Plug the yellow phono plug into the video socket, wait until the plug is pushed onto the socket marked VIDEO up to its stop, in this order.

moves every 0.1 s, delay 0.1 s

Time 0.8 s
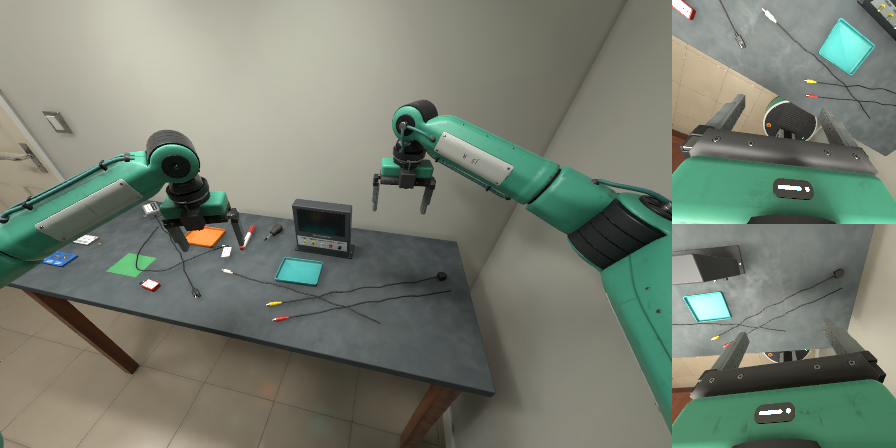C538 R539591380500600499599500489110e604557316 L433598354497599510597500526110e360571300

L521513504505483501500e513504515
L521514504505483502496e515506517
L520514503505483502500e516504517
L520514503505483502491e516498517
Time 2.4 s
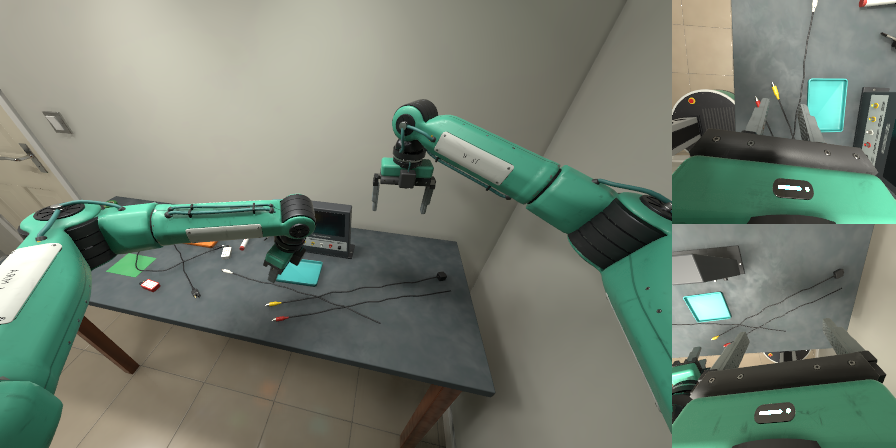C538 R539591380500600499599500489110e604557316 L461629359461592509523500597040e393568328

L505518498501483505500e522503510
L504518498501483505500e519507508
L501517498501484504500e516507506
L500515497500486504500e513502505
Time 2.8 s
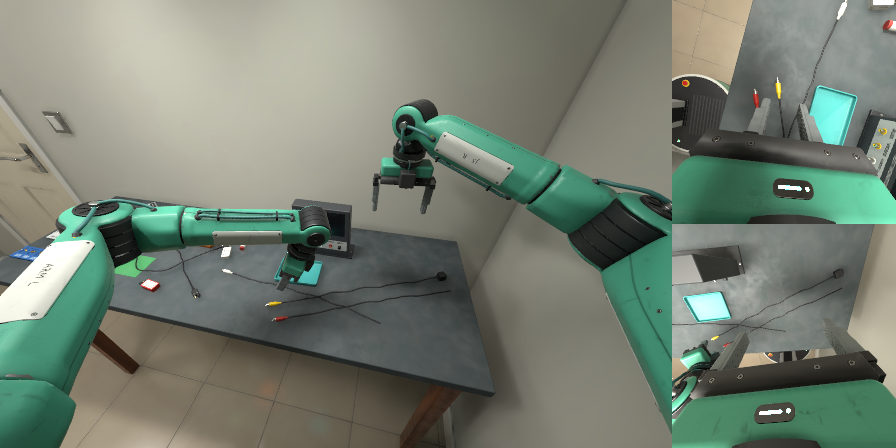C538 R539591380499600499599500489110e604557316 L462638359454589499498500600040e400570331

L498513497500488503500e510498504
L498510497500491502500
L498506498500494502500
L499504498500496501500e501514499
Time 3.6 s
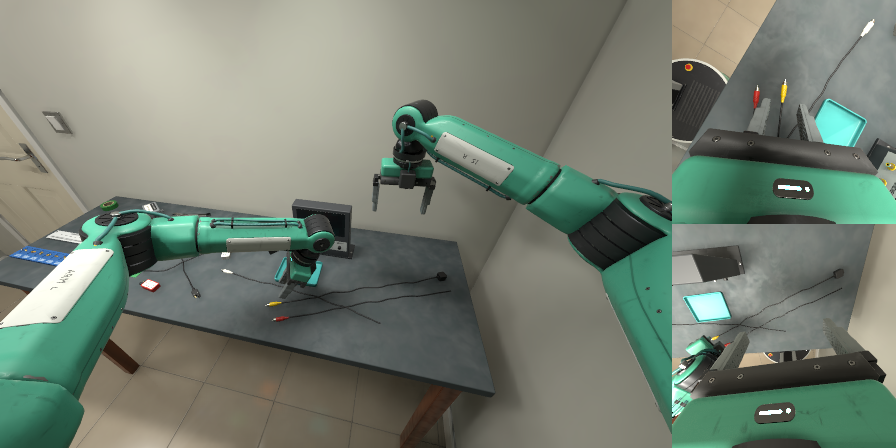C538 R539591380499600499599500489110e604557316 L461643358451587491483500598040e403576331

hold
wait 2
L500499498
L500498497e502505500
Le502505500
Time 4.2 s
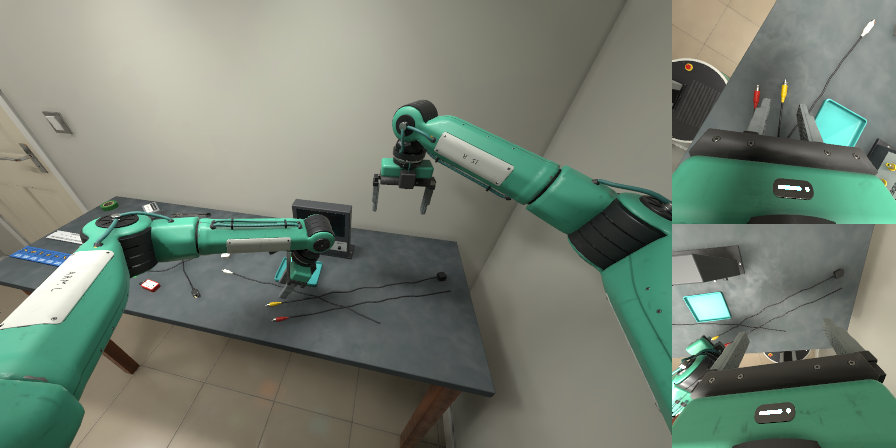C538 R539591380499600499599500489110e604557316 L461642358451587491483500598040e403577331

L500499499
hold
L500499499500500500492
L496504498
L489512497
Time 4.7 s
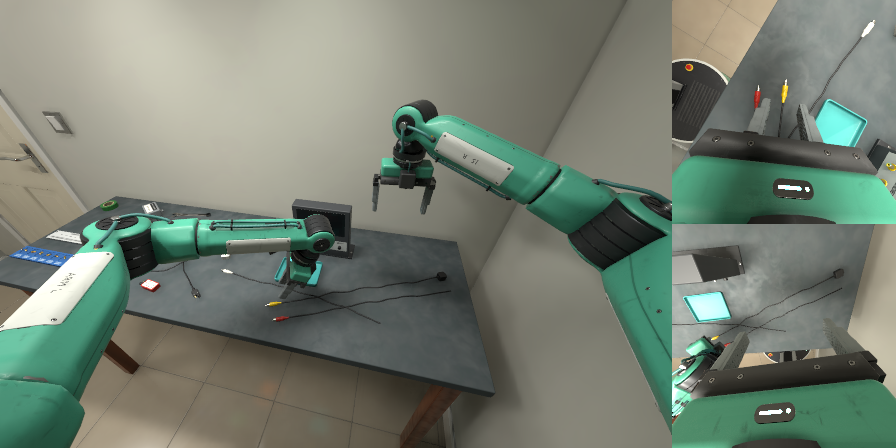C538 R539591380499600499599500489110e604557316 L461643358451587491483500599032e402577331

L483520496
L481525496500499500500
L484524497
L489519497501500500492
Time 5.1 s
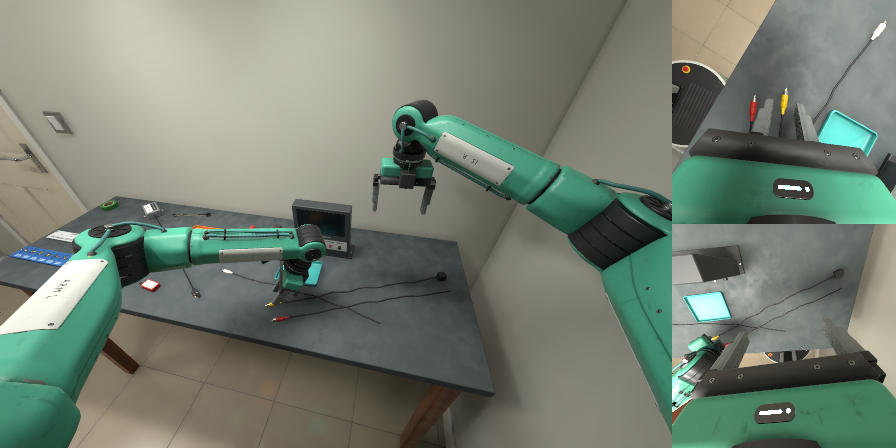C538 R539591380499600500599500489110e604557316 L453652357451587491482500598032e397582328

L495513498501500500500
L498508498
L499504498
hold
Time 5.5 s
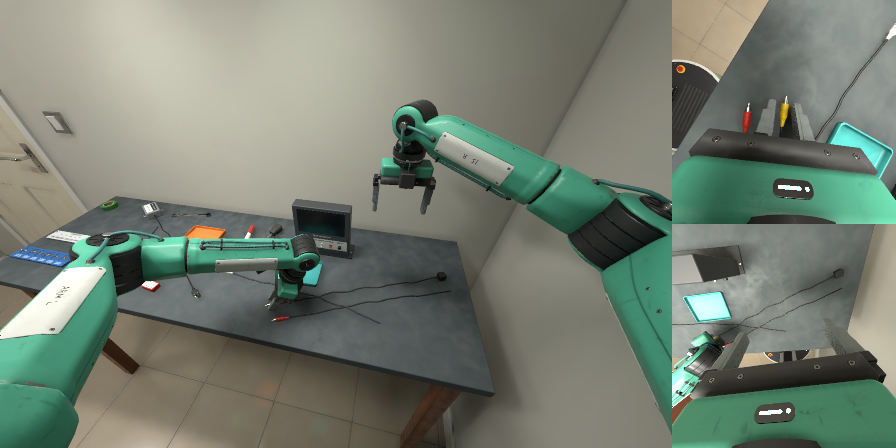C538 R539591380499600499599500489110e604557316 L451658356451587491482500598024e396584327

hold
L500499500500500500476
hold
L501499499
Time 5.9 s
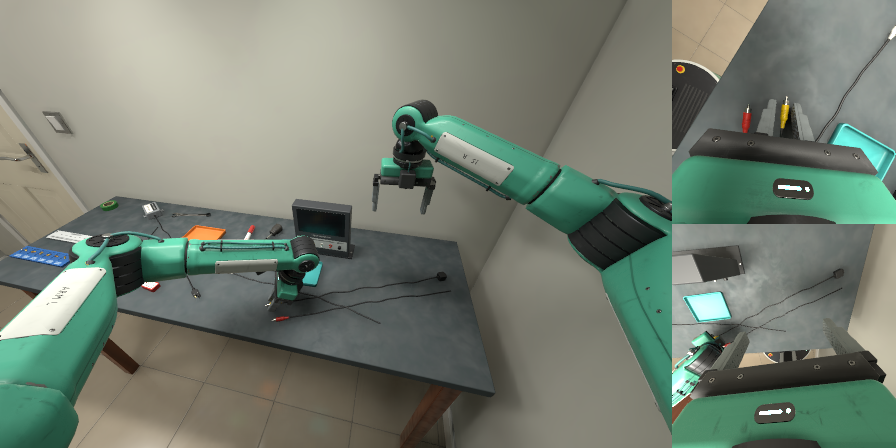C538 R539591380499600499599500489110e604557316 L451658356451587491482500598011e396584327

hold
hold
hold
L501490500500502500500
L501482501500504500500
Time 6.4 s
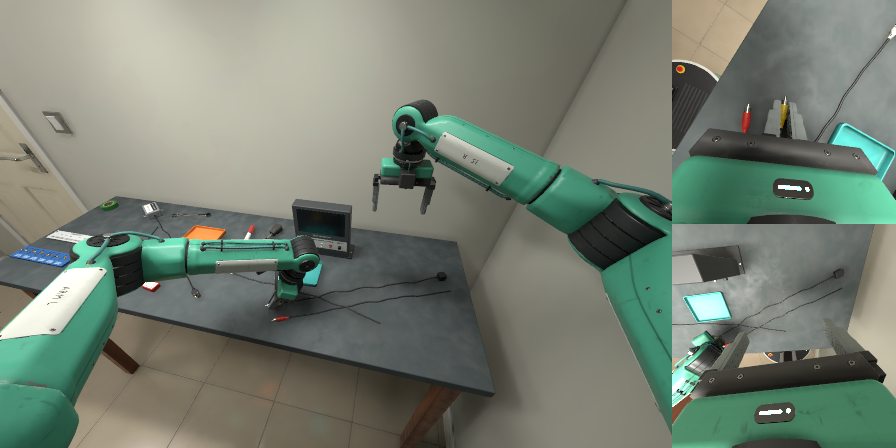C538 R539591380499600499599500489110e604557316 L451658356451586491482500598010e396584327

L502480503500508500500e500487503
L503481505500513500500e502485504
L505483508500516500500
L505486509500517500500
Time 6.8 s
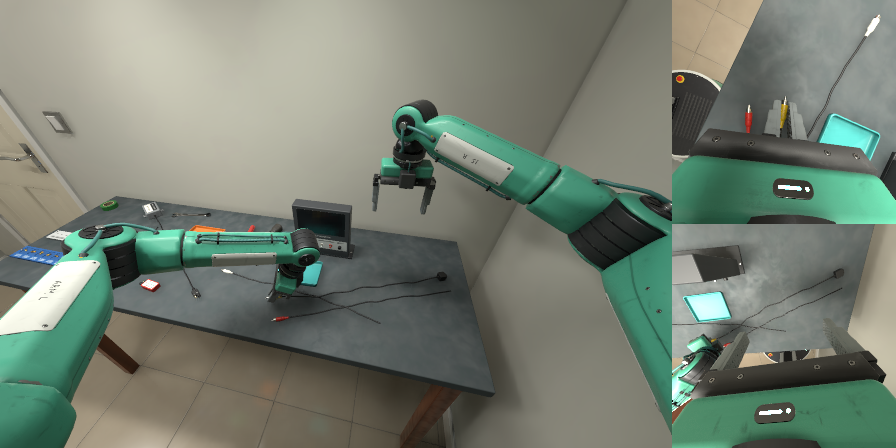C538 R539591380499600499599500489110e604557316 L452649359450587499498500600010e396578328

L506488509500518500500
L506489509500518500500
L507491509500518500500
L507493510500517500500
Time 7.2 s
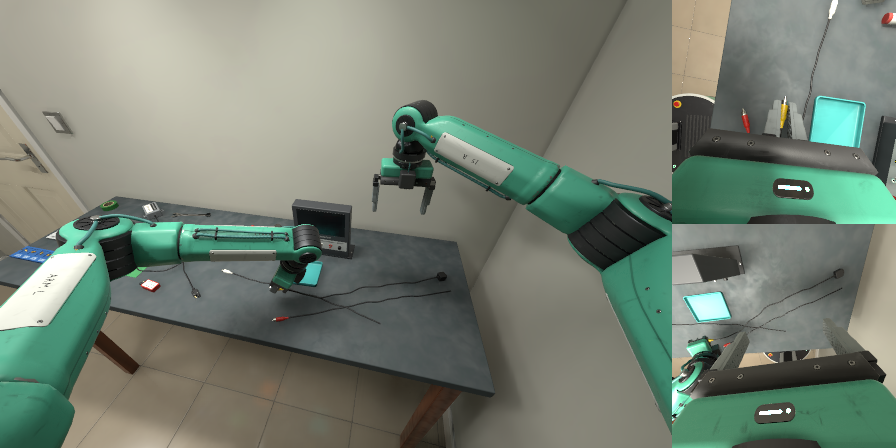C538 R539591380499600499599500489110e604557316 L455645363452587512525500597010e396574329

L507493511501517500500e501489502
L507494510501518500500
L508495510500518500500
L507496510500517500500
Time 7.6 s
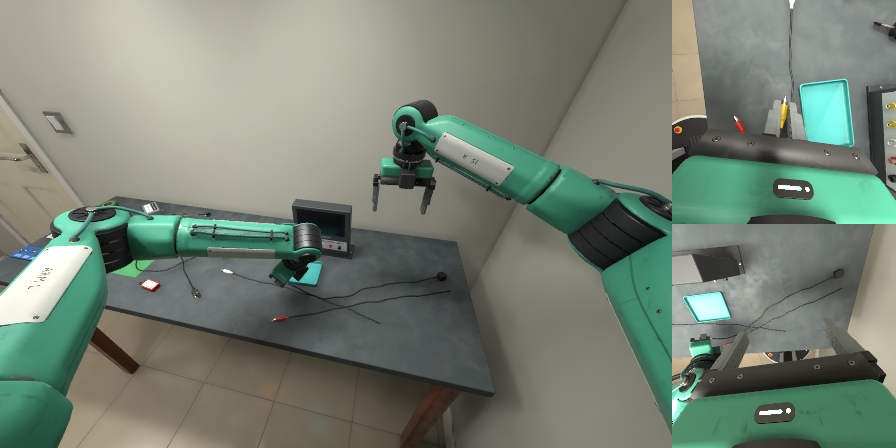C538 R539591380499600499599500489110e604557316 L458642368456586525550500586010e396570329

L507496511500517500500
L508496511500518500500
L509496511500518499500
L509497511500518499500e497494499
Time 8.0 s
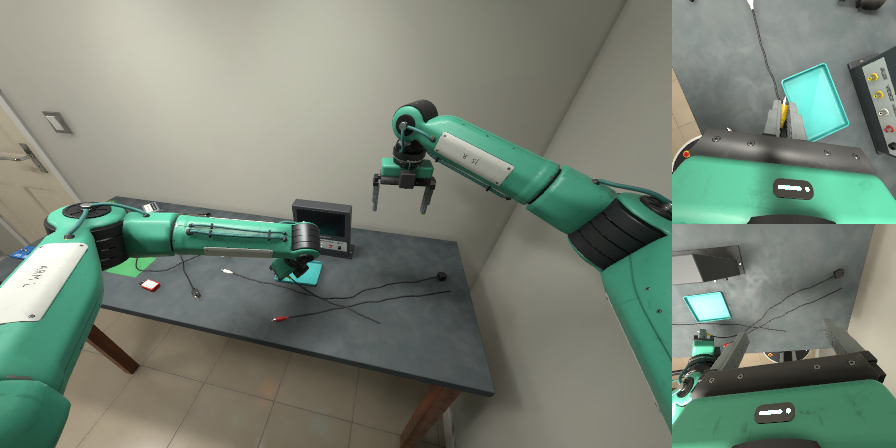C538 R539591380499600499599500489110e604557316 L461641373465586536572500570010e395568329

L508498511500518500500e500495500
L508499511500517500500e500497500
L508499511501517499500e498497499
L509499511501518499500
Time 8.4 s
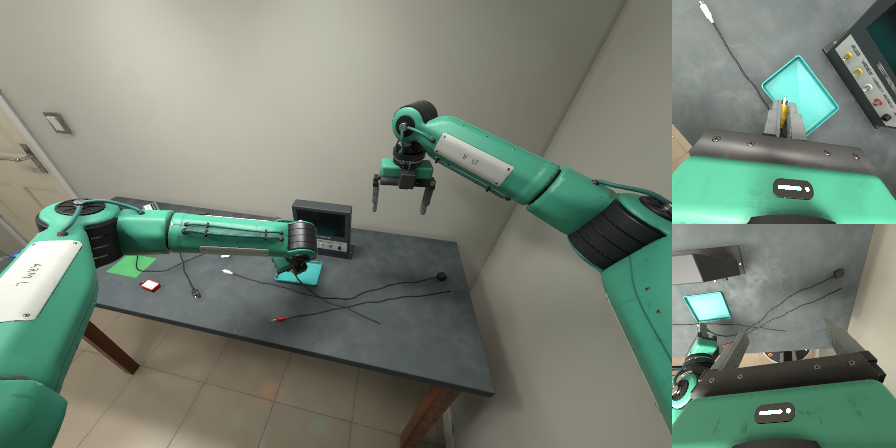C538 R539591380499600499599500489110e604557316 L465641379476587544588500548010e393566328

L509500511500518500500
L509501512500517500500
L509501512500517500500
L509502512500518500500
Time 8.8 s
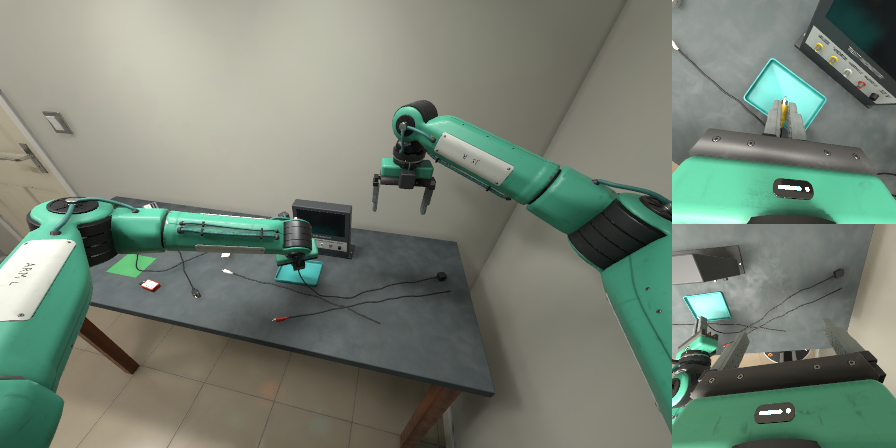C538 R539591380499600500599500489110e604557316 L469641385489587549597500523010e392566327

L509502513500518500500
L508503513500517499500e502499501
L508503512500515499500
L507503511501513500500
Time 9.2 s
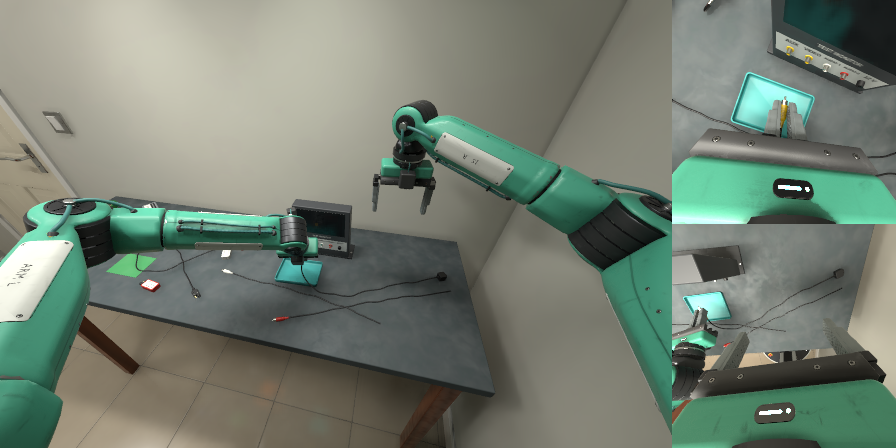C538 R539591380500600499599500489110e604557316 L473643392503587550600500493010e392565327

L506503509501511500500
L504503508500509500500
L503503506500506500500
L503502505500503500500
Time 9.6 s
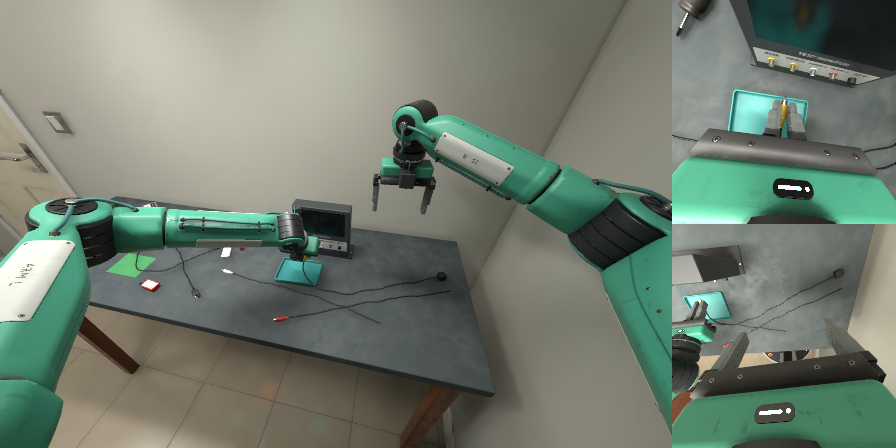C538 R539591380499600499599500489110e604557316 L475645396510586549598500480010e392566327

L502501503
L501500501
hold
hold
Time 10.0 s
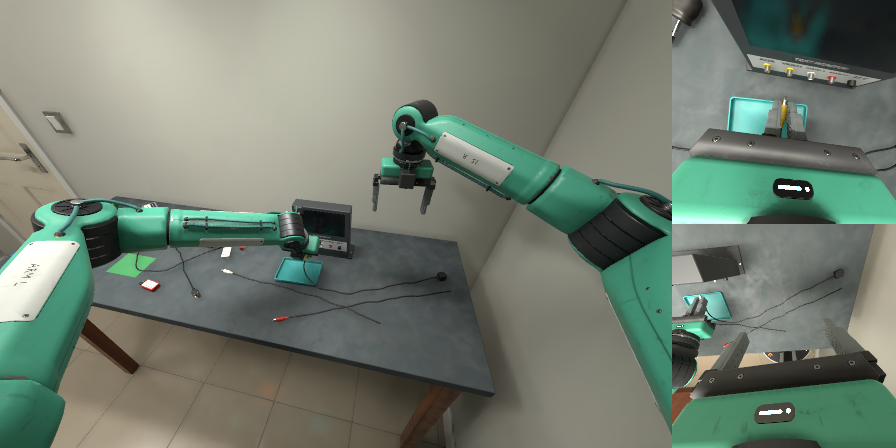C538 R539591380499600499599500489110e604557316 L475646397510587549598500479010e393567328

L502499503
L503499507501500500500
L503499508
L502499508
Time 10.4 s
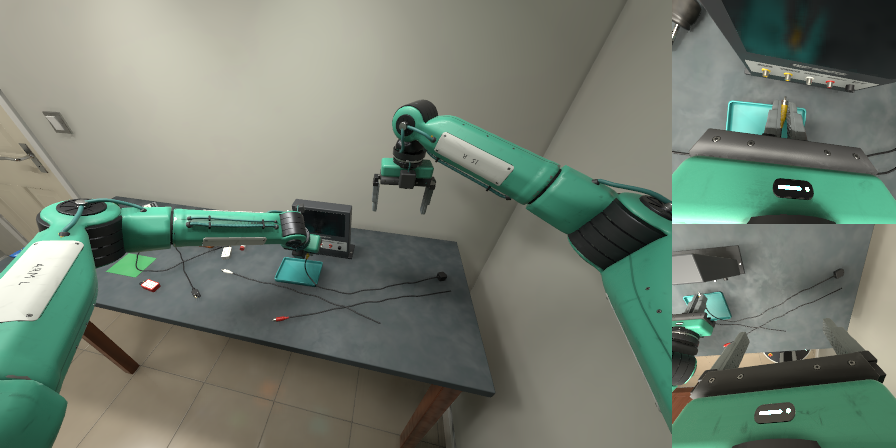C538 R539591380499600499599500489110e604557316 L476646400510586550598500479010e395567329

L502498506
L501498505
L501499504
L501499502
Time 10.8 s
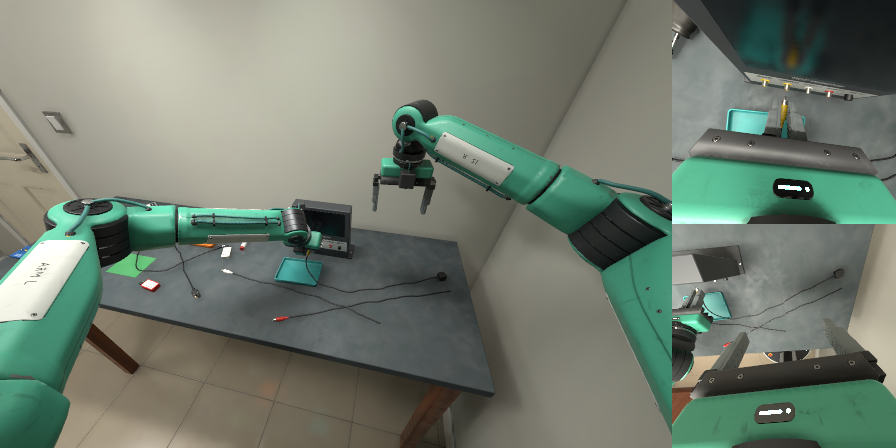C538 R539591380499600499599500489110e604557316 L477646403510586550598500479010e396567329

hold
hold
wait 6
L501499500
L501498503
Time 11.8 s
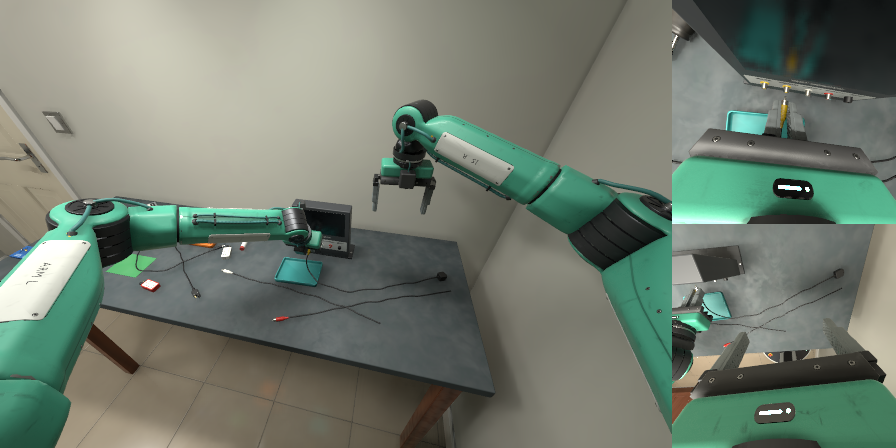C538 R539591380499600499599500489110e604557316 L477646403510586550598500479010e396567329

L502498505
L502498505
L502499505
L502499505
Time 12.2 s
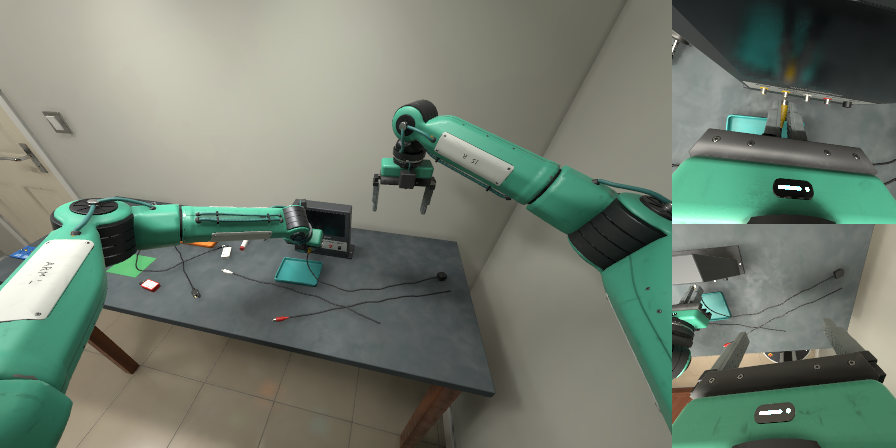C538 R539591380500600499599500489110e604557316 L477645405510586549598500479010e398568330

L502499505
L502499504
L502499505
L502499506
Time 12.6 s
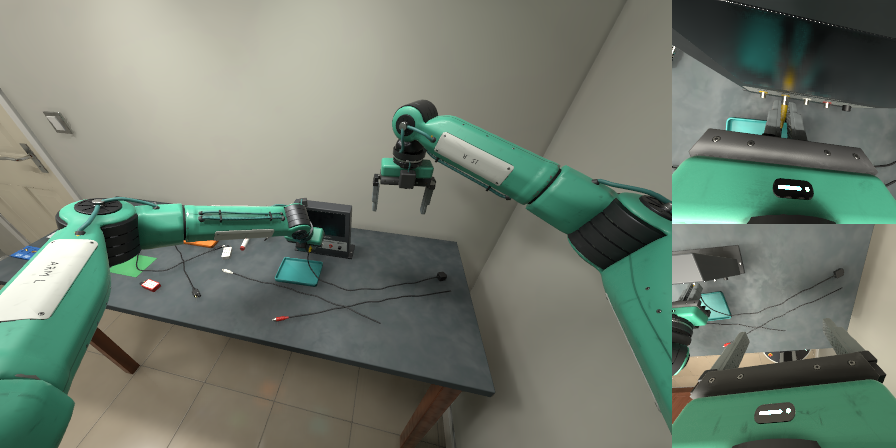C538 R539591380500600500599500489110e604557317 L478645407510587549598501479010e399568331

hold
L502499506
L502499507
L502499507
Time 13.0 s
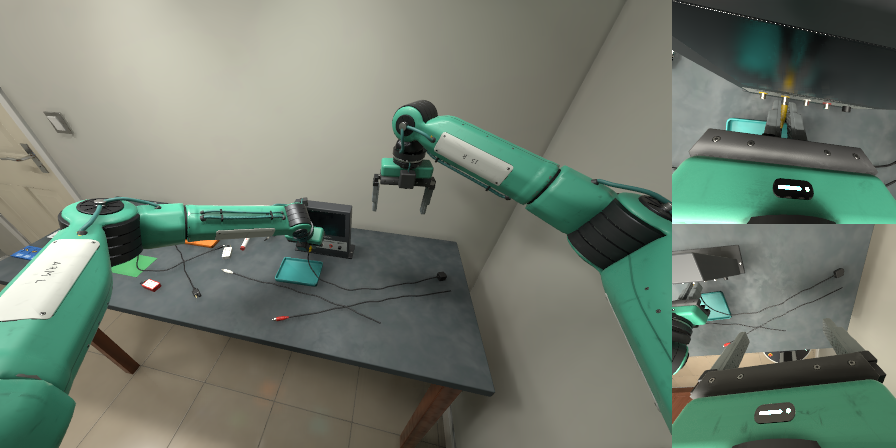C538 R539591380500600500599500489110e604557317 L478645408510587549598500479010e400568332

L502499506
L502499506
L502499506
L502499507
hold
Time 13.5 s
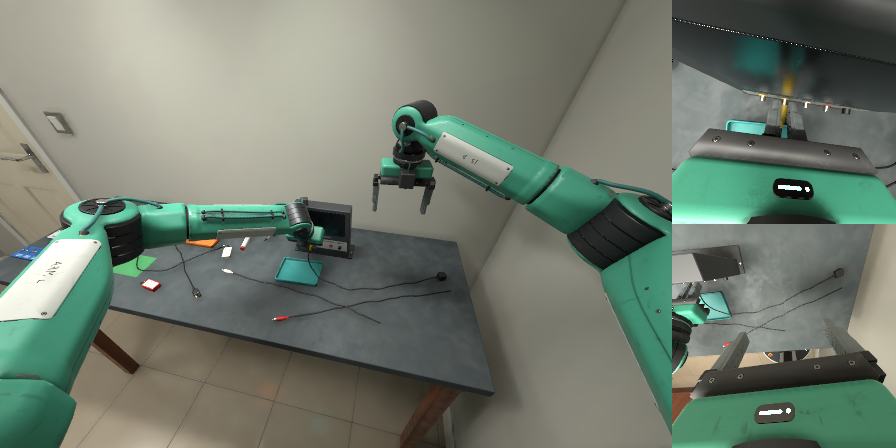C538 R539591381500600500599500489110e604557317 L478645408510587548598501479010e400568332

L503499507
hold
hold
L501499501501500500500
L501499502502500499500
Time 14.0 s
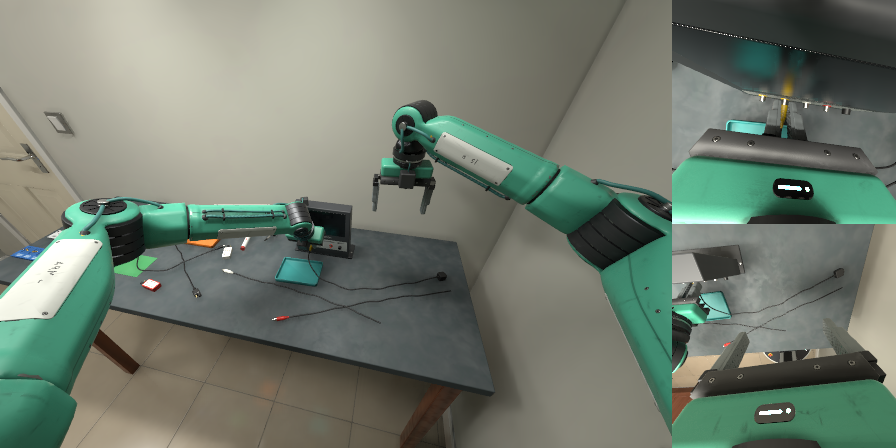C538 R539591380500600499599500489110e604557317 L478645408510587548598501479010e400568331

L501499501
L501498500
hold
hold
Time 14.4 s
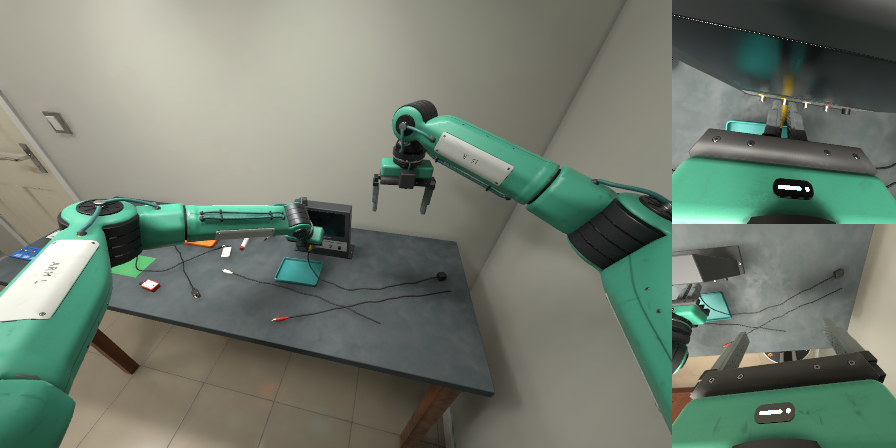C538 R539591380500600499599500489110e604557316 L477645407510587549598500479010e399568331

hold
L501498498
L501498497
L501498496
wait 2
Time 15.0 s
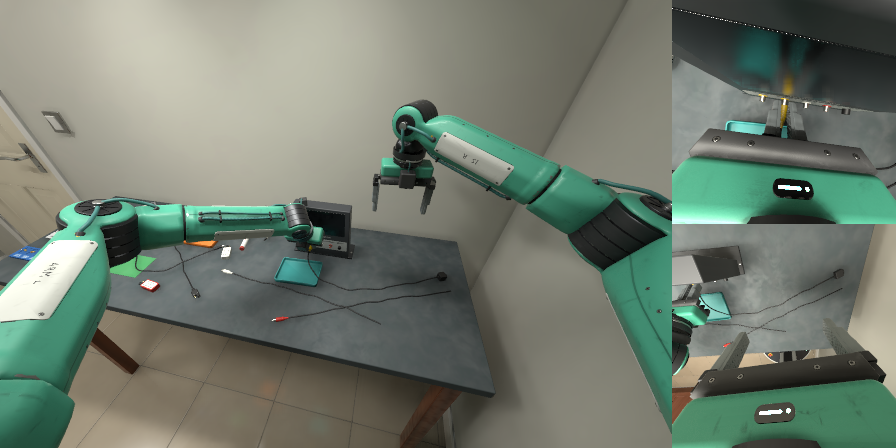C538 R539591380500600499599500489110e604557316 L477645407510586550598500479010e399568330

L501498497500500500514
L501498498500500500513
hold
hold
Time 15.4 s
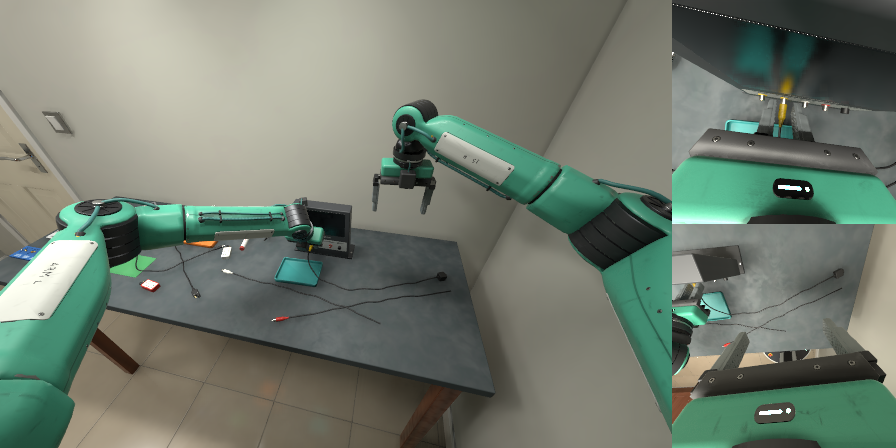C538 R539591380499600500599500489110e604557316 L478645407510586550598500479023e399568331

L499496497
L499491494
L498485490
L497479485500501500533
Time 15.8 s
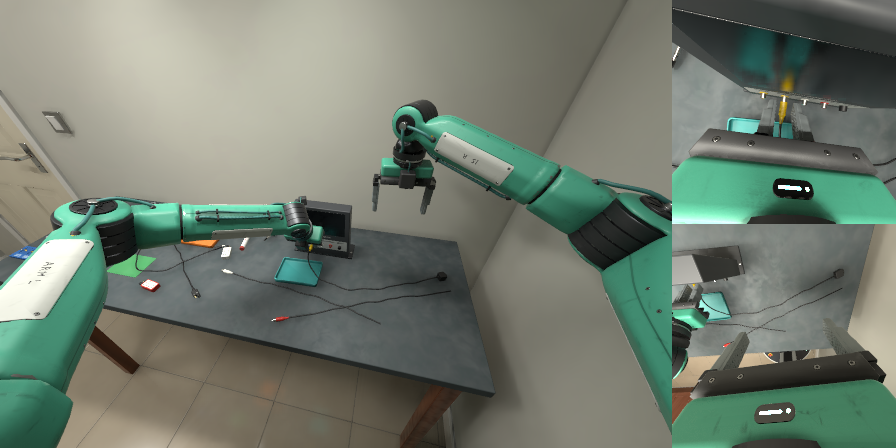C538 R539591380499600499599500489110e604557316 L477642405511586550598500479023e397567329

L495472480e488485495
Re498500501 L495468475500500500540e486482493
Re498499501 L494467473500499500534e485483492
L494469472e485485491
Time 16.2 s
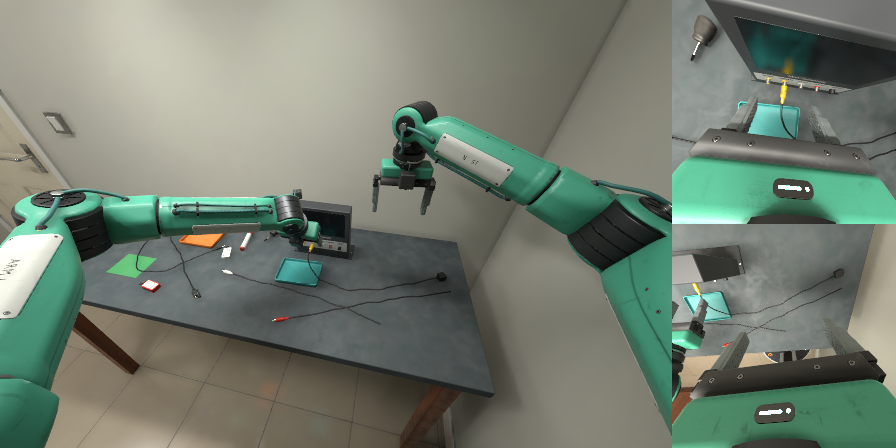C538 R539592380499600499599500489110e604558316 L475630395511586550598500479090e389560326

L495475475
L496481480
L498489489
hold
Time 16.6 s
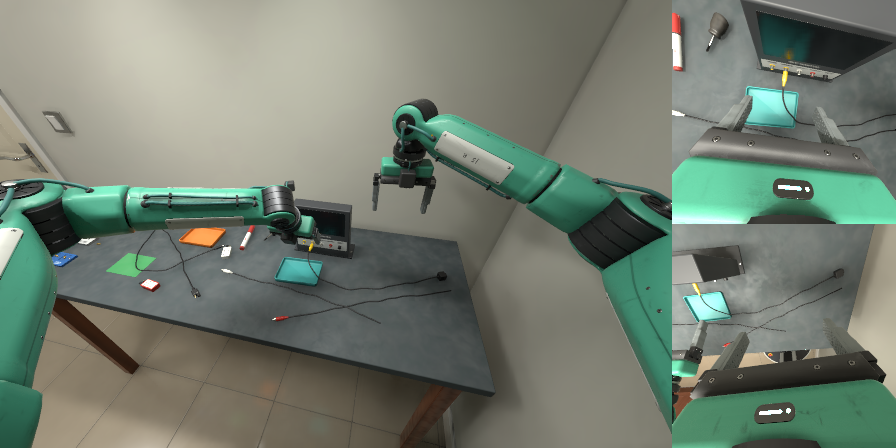C538 R539590380499600499599500489110e604557316 L473620387511586550598500479090e384555323

hold
hold
L500499498
hold
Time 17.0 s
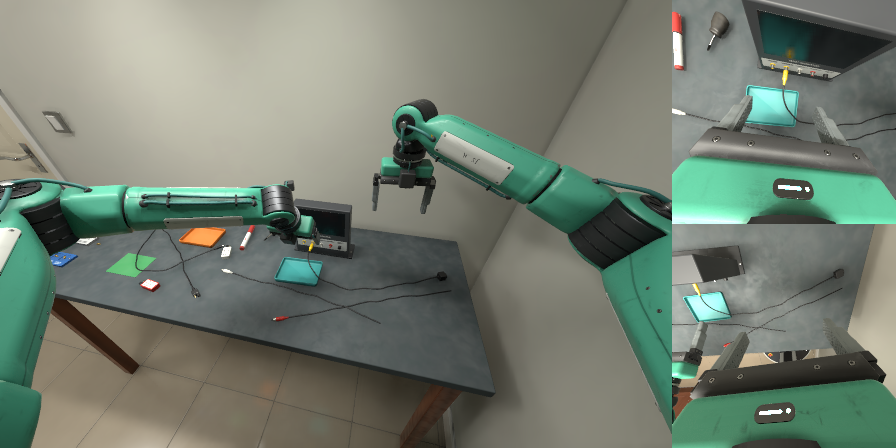C538 R539591380499600499599500489110e604557316 L473620387511586550598500479090e384555323

hold
hold
hold
hold
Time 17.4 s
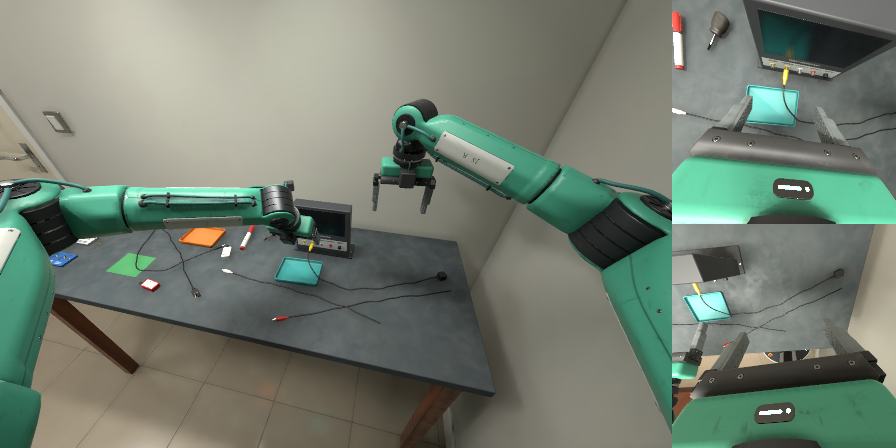C538 R539591380499600499599500489110e604557316 L473620387511586550598500479090e384555323

hold
hold
hold
hold
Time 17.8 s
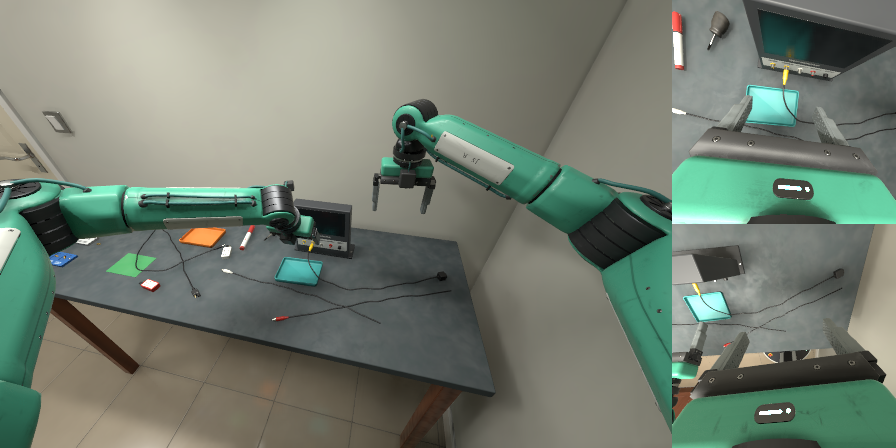C538 R539591380499600499599500489110e604557316 L473620387511586550598500479090e384555323

done
